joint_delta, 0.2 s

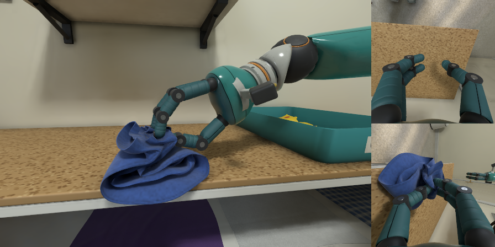R joints 84 76 -59 123 128 -36 -56, 411 -18 839, -11 88 -46, -6 45 89, 0, tips 0 -9 144, 12 7 146, -12 11 146. L joints 114 105 -67 111 108 -97 -54, 447 385 915, -1 0 -100, -1 100 0, 34, tips 0 26 145, 12 -25 146, -12 -25 147. Torso joints 321. Base. Camera 180 -14 897, 97 -14 -19, -15 -99 0

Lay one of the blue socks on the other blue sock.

R501501501500500499501508t500492501i500509500m500506500 L500500500500500500500501t500500500i500500500m500500500 B500500500
